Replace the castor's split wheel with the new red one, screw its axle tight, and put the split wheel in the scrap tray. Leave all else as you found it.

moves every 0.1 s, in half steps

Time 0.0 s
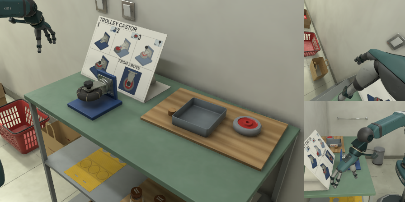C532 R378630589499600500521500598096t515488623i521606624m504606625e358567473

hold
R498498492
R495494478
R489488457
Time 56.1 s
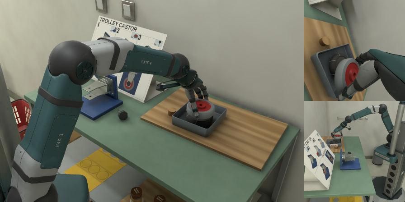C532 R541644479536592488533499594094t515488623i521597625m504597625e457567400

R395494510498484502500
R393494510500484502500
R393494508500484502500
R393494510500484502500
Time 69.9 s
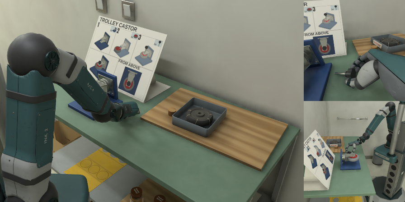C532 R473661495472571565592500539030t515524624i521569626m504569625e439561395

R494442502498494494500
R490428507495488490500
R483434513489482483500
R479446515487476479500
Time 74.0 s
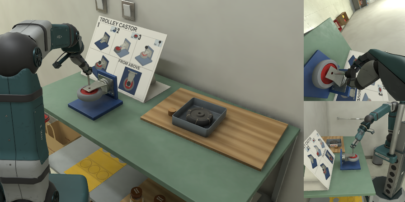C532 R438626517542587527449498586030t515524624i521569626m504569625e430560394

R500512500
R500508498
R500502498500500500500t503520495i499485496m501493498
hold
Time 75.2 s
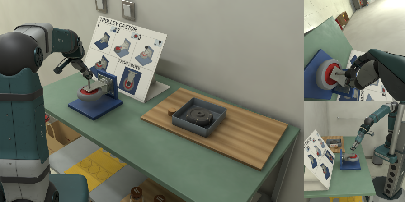C532 R438631517542587527449498586030t516523624i521569626m505568625e430561395

R500510500
R500512500
R500512500
R500510500
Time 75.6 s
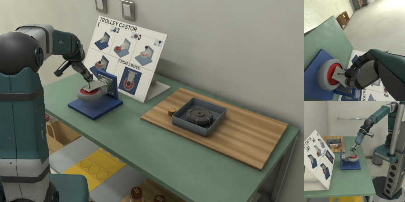C532 R438634517542587527449498586030t516523624i521569626m505568625e430561396

R500510500
R500510500
R500510500
R500510500
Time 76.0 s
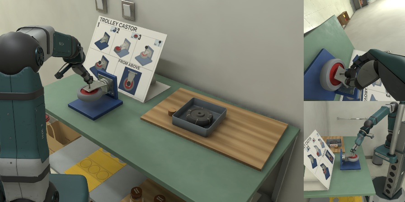C532 R438636517542587527449498586030t516523624i521569626m505568625e430561396

R500512500
R500512500
R500512500
R500510500
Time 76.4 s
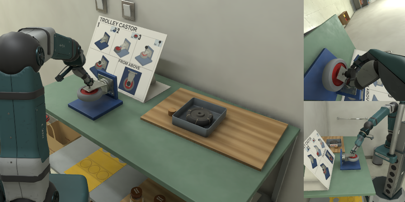C532 R438638517542587527449498586030t516523624i521569626m505568625e430561397

R500510500
R500510500t501520495m500494498
R500508500
hold
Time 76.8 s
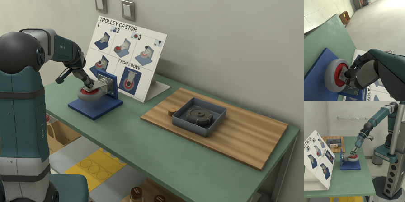C532 R438640517542587527449498586031t516522625i521569626m504568625e430561398

R500500500
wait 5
Rt500511498i499492498m500497499
R500500502t500501500i500499500m500499500
Rt500498500i500502500m500502500
Rt500496500i500504500m500504500
Rt500494500i500508500m500508500
Rt500494500
Rt500497500
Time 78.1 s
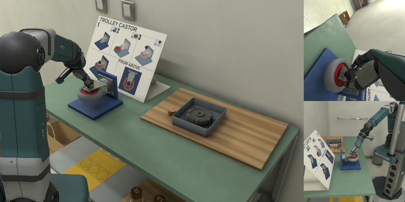C532 R438640517542587527449498586044t516517625i521576626m504575625e430561398

Ri500501500
R500500500500502502500t500501500
R500500500500506506500
R502498500497510510500
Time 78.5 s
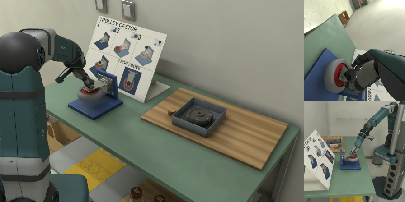C532 R438640517541588526451497587046t516516625i521577626m504577625e430561398

R502498500495514514500
R502498500495520518500
R504496502495522522500
R504496502495524522500
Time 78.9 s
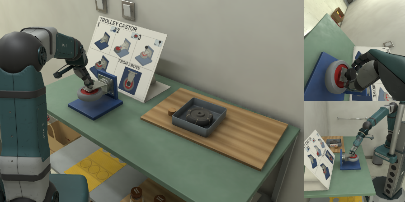C532 R438640517532593517464495593045t516516625i521577626m504577625e431562399

R502498502493524522500
R502498502493524522500
R504500500495526522500
R504498500495526520500
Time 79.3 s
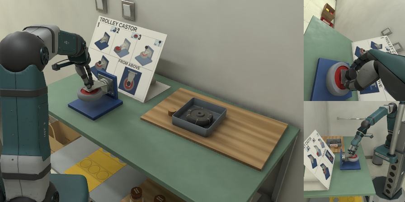C532 R438640517518598508483495599045t516516625i521577626m504577625e431563401

R504498500495524520500
R504498502495524518500
R504498500495522518500
R502500500495520514500
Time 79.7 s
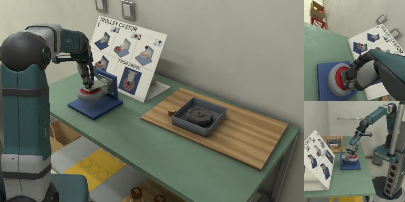C532 R438639517505600501502499600045t516516625i521577626m504577625e432563403

R502500500497512510500
R502500500500508504500
hold
R500498498500500500500
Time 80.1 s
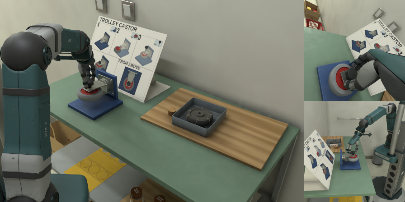C532 R438639517500600500509500600045t516516625i521577626m504577625e432563403

hold
R500500500
hold
hold
R500500500
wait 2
R528500476500506500500t500503500i500497500m500499500
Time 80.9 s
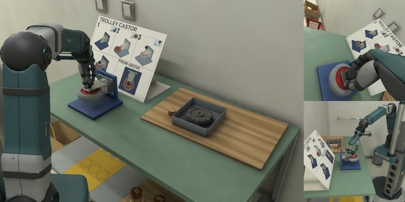C532 R438639518500600500509500600045t516516625i521577626m504577625e432563403

R550500461500512500500t500509499i500493499m500497500
R540500502t500504499i500496499m500499500
R515500551t500509498i500489498m500497499
R479502545498494500500t499498500i500500501m500499500
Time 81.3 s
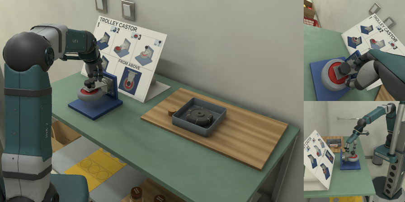C532 R445640519500600500514500599035t516523624i521572625m504575625e434564405

R449500511500490500500i500501501
R434498504502488500500t504497501
R433500510502488500500t509501501
R455502479500492500500t509507500
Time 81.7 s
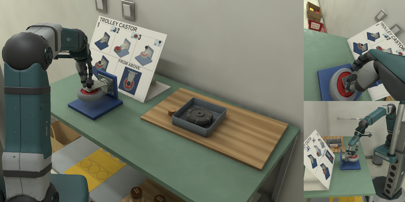C532 R433640521500600500505500600042t514516624i521573626m504574625e431565407

R484500439t504505500
R521496451502504500500t500502500
R551500487500512500500t498501500m500499500
R570504494498514502500t498500500m498490499
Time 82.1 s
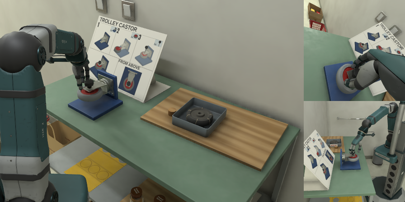C532 R435639514500600501507499600043t516520624i521574626m506584627e431562400

R573502484498514500500m498486498
R553502513498510500500i498490499m499487498
R523504553i498486498m500497499
R483504547498496500500i500495499m500502500
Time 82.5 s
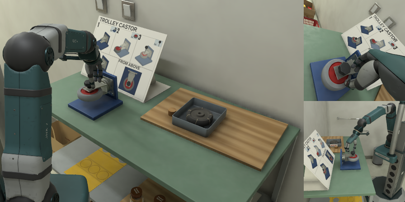C532 R445640519500600500514500599036t515520624i521573625m504570625e434564405

R451500513500490500500i501500500
R436496502502486500500
R435498510502488500500t507504500i500502500
R453500479500492500500t507508500
